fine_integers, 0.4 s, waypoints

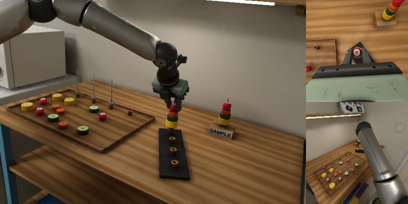R 606 -464 119, 50 -1 -87, -2 -100 0, 27. Base. Camera -179 -795 454, 82 44 -36, 49 -86 8
60585,-46374,11942,30258,-329,8127,2748,0,0,0

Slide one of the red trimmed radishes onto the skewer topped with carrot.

60587,-46375,11842,30256,-331,8109,4548,4,-21,0
